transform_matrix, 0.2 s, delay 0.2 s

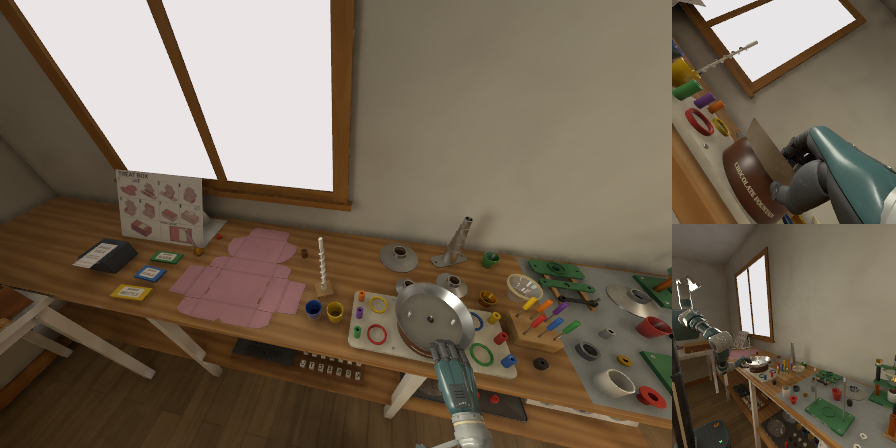R 408 -191 83, 80 0 -60, 56 37 74, 22, tips 15 28 124, 21 66 125, 4 65 125, -13 66 121, -27 67 109. Base. Camera 134 15 727, 73 18 -66, 23 -97 0
matrix: -0.218 0.558 0.801 0.408 0.930 0.366 -0.002 -0.191 -0.295 0.745 -0.599 0.083; gripper: 0.022; thumb: 0.015 0.028 0.124; index: 0.021 0.066 0.125; middle: 0.004 0.065 0.125; ring: -0.013 0.066 0.121; little: -0.027 0.067 0.109
base: 0.000 0.000 0.000

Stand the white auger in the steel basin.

matrix: -0.218 0.558 0.801 0.393 0.930 0.366 -0.002 -0.202 -0.295 0.745 -0.599 0.112; thumb: 0.016 0.027 0.124; middle: 0.003 0.065 0.125; little: -0.027 0.068 0.109
